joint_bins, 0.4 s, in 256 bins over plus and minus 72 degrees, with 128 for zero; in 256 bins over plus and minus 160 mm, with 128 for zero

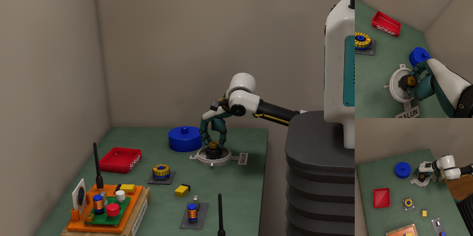R joints -5 16 117 -5 -81 37, 401 -343 56, 1 1 -100, 86 -52 0, 35, tips 15 22 124, 24 72 126, 6 71 125, -10 40 66, -22 39 60. Torso joints 397. Base. Camera 65 1303 827, 24 -89 -38, -97 -24 -6

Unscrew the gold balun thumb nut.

147 109 104 86 100 181 93 128 128 128 128 128 128 128 128 128 128 128 128 128 128 128 128 128 128 128
